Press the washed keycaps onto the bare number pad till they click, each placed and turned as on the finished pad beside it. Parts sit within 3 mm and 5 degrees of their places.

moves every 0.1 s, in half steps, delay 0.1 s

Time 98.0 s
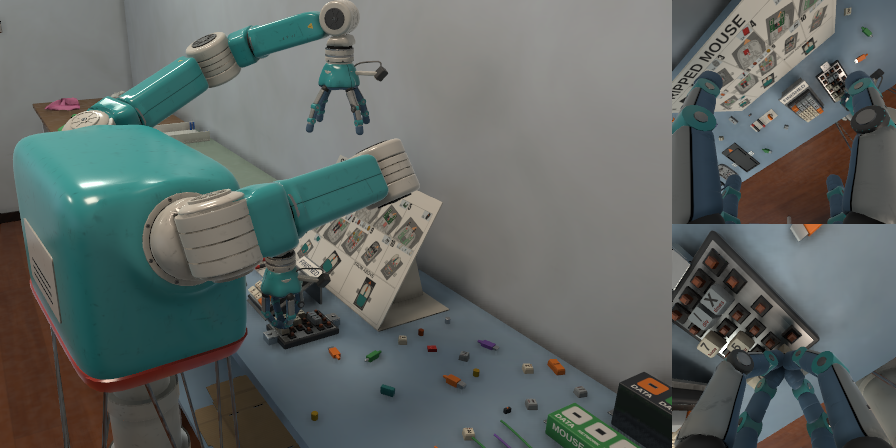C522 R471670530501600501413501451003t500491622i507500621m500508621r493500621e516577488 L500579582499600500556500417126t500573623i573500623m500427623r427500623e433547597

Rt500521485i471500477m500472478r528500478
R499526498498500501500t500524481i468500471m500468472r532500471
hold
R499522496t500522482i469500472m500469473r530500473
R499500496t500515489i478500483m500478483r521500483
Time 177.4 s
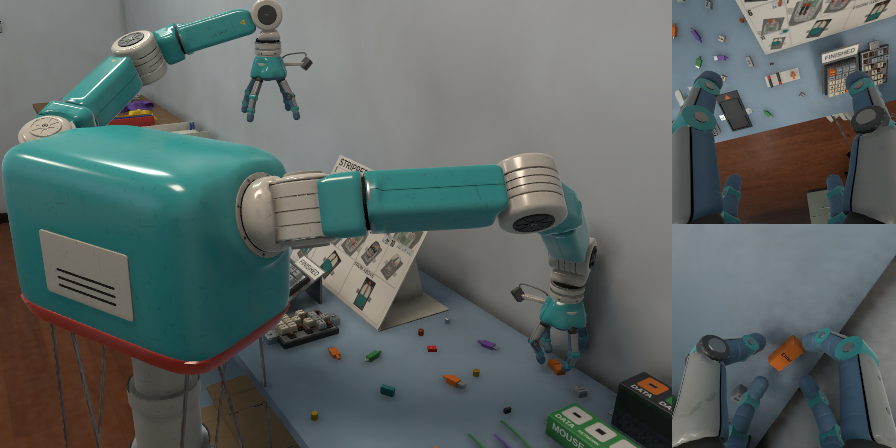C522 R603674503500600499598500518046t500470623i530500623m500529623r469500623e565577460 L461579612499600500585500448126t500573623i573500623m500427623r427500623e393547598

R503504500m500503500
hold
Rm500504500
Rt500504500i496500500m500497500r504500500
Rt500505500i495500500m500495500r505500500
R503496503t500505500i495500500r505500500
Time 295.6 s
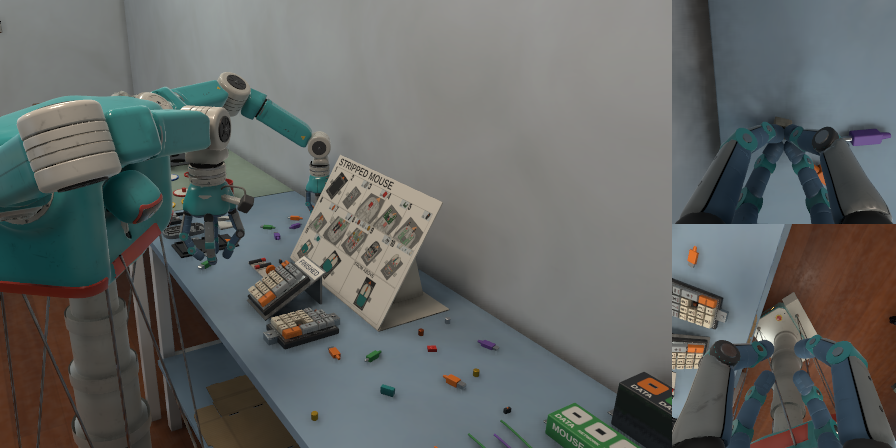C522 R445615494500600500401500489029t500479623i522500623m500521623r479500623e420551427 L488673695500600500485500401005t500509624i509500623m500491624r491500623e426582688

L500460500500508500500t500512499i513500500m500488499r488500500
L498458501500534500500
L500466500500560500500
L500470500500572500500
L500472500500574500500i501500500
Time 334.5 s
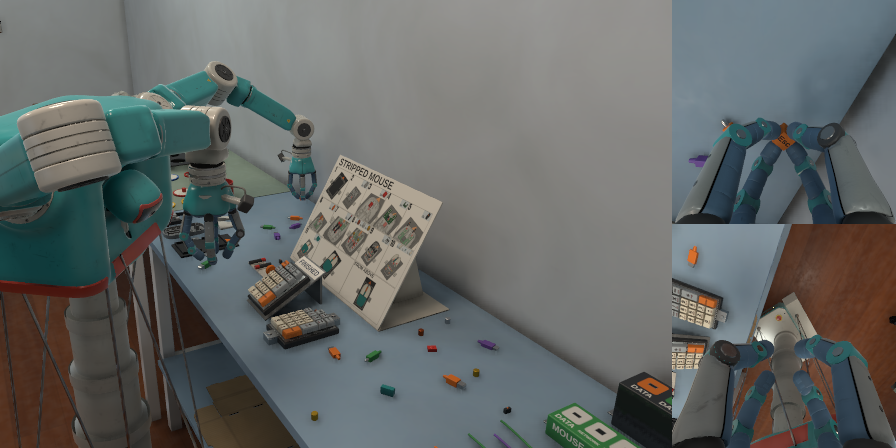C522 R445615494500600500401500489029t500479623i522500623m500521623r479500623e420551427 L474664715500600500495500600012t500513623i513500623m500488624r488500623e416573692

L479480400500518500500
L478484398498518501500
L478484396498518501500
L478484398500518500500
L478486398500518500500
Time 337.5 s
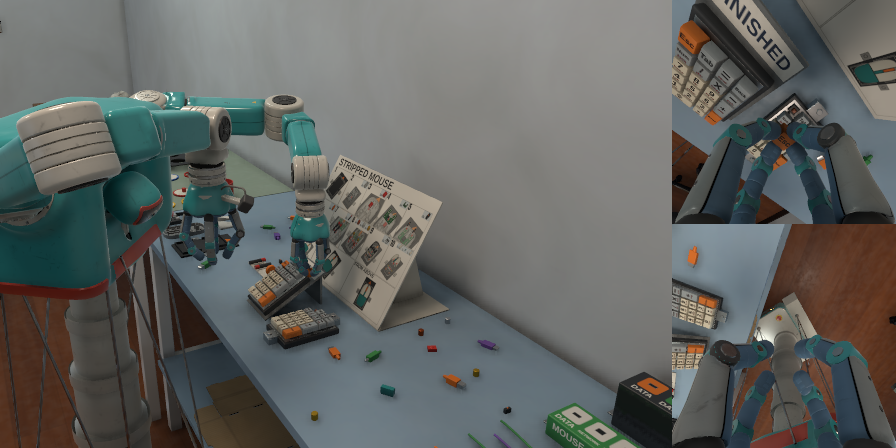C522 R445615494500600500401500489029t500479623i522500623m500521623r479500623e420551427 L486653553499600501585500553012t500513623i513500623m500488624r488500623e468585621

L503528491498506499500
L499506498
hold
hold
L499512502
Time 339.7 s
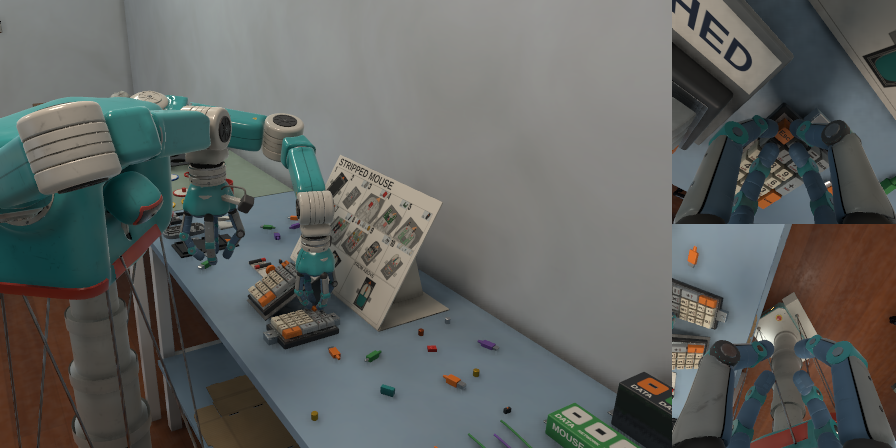C522 R445615494500600500401500489029t500479623i522500623m500521623r479500623e420551427 L488669551500600500587500549020t500517624i517500623m500484624r484500624e467594617

hold
hold
hold
hold
L498490501500504500500t500494499i494500499m500505500r504500500
L498484501502508499500
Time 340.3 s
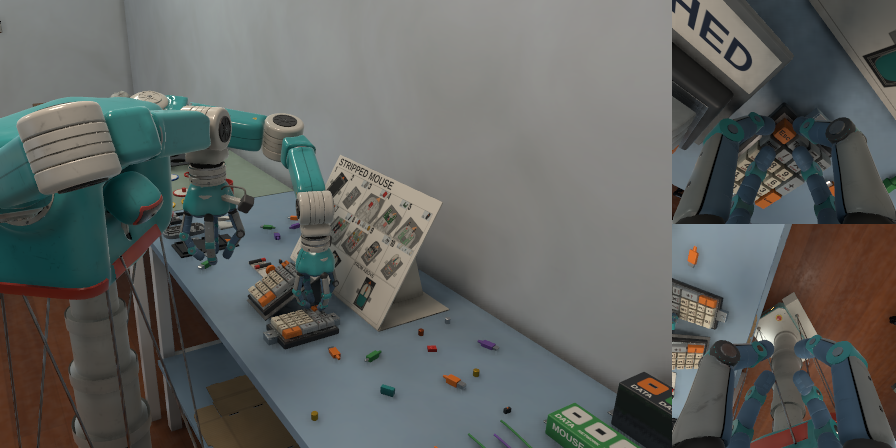C522 R445615494500600500401500489029t500479623i522500623m500521623r479500623e420551427 L488669551500600500587500549027t500520624i520500623m500479623r480500623e467594617

L498486501t500494500i495500500r504500500
L498494501500502500500t500495500i495500500m500505500r505500500
Lt500495500i496500500m500505500r505500500
Lt500495500i495500500m500505500r505500500
L498502501t500497500i496500500m500505500r505500500
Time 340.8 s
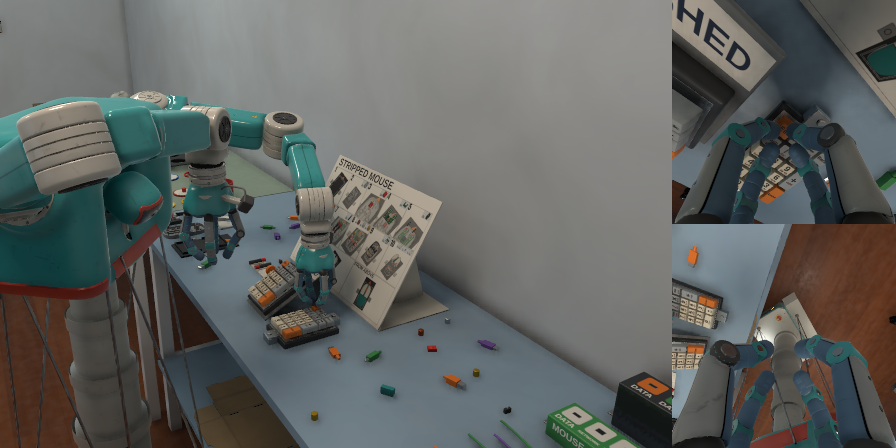C522 R445615494500600500401500489029t500479623i522500623m500521623r479500623e420551427 L488667551500600500589500545012t500512623i513500623m500486623r485500623e468593618

L498508501i498500499m500502499r502500499
L498510501t500493496i489500494m500511494r511500494
L498506501t500499500i499500500m500502500r502500500
L498502501500496500500t500501500
L498502501500492500500
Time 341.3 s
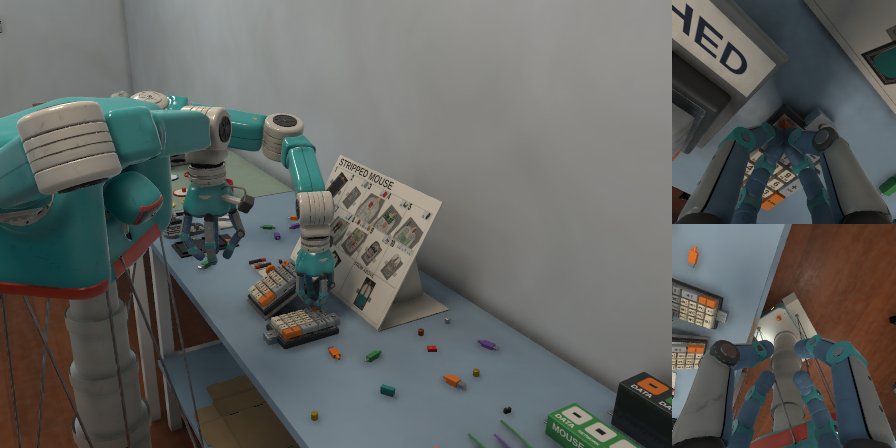C522 R445615494500600500401500489029t500479623i522500623m500521623r479500623e420551427 L488669551500600500589500546001t500507622i508500622m500492622r492500621e467595617

L498508501500494500500
L498516501
L498522501500498500500m500499501r500500501
L499524502
L499526504m500498502
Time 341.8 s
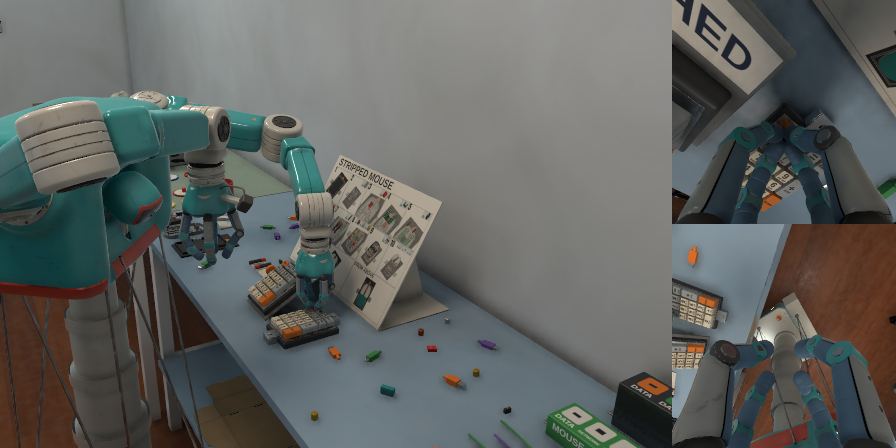C522 R445615494500600500401500489029t500479623i522500623m500521623r479500623e420551427 L488670550500600499587500549003t500509623i510500623m500493622r492500622e467595617

Li499500500m500497502r499500502
hold
Lt500500501m500497503
L499520502t500505501i504500500m500491503r492500503
L500500500t500514500i514500499m500480502r481500502
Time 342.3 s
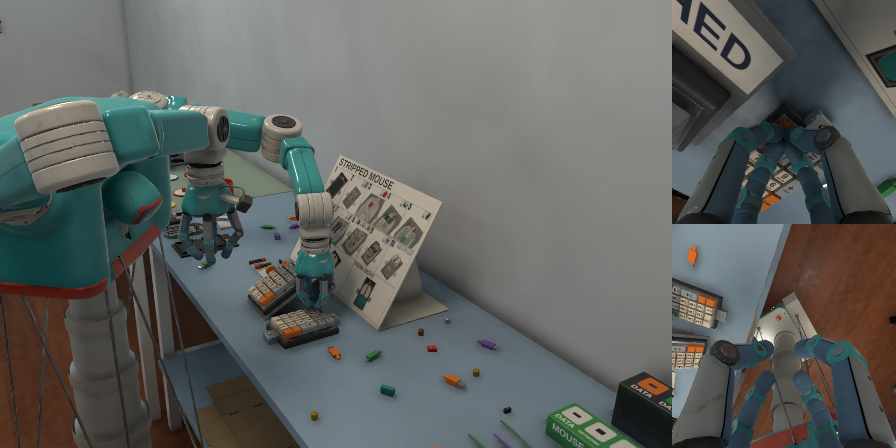C522 R445615494500600500401500489029t500479623i522500623m500521623r479500623e420551427 L488670550501600499587500550003t500509623i510500624m500493622r493500622e467595617

L503472495502502501500t500525499i525500498m500468501r469500501e502476493
L500432492500508500500t500520499i521500499m500471500r470500500
L491402492500512500500t500511500i512500501m500486500r485500500
L483400491500512500500t500502500i504500501m500499500r498500500
L479406485500512500500r504500500
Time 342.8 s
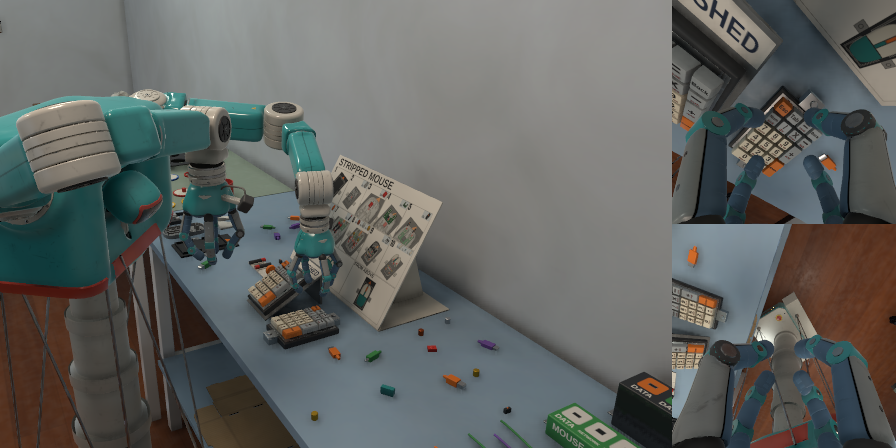C522 R445615494500600500401500489029t500479623i522500623m500521623r479500623e420551427 L487655549500600500590500544055t500533623i532500623m500464623r464500623e468587617

L480424481500512500500t500499500
L482442482500508500500m500502500
L489468491500504500500
hold
hold
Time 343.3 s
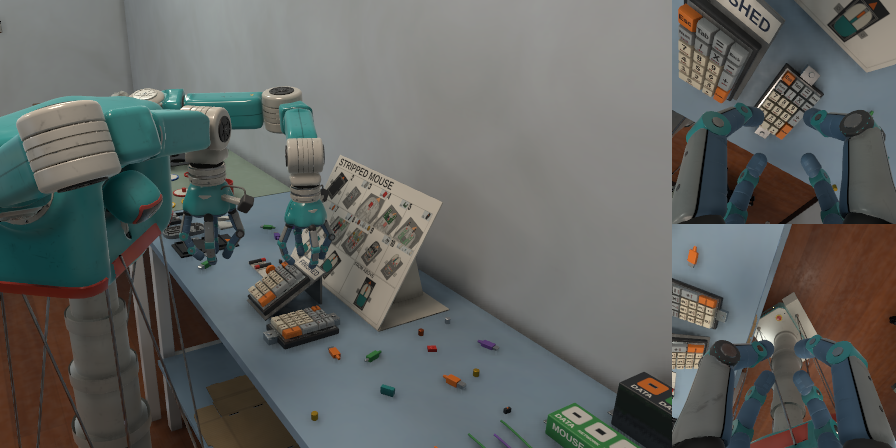C522 R445615494500600500401500489029t500479623i522500623m500521623r479500623e420551427 L483640545500600500593500537050t500532623i532500623m500468623r468500623e468578616

hold
hold
hold
hold
hold
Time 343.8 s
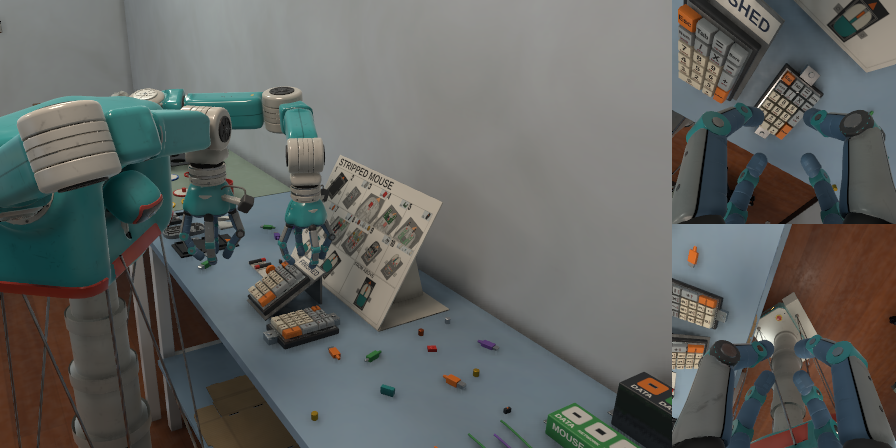C522 R445615494500600500401500489029t500479623i522500623m500521623r479500623e420551427 L483640545500600500593500537050t500532623i532500623m500468623r468500623e468578616

hold
hold
hold
hold
hold
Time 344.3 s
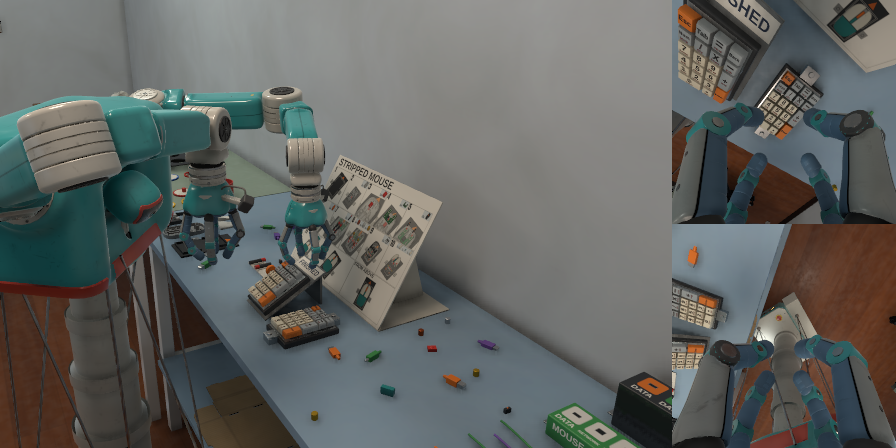C522 R445615494500600500401500489029t500479623i522500623m500521623r479500623e420551427 L483640545500600500593500537050t500532623i532500623m500468623r468500623e468578616

done
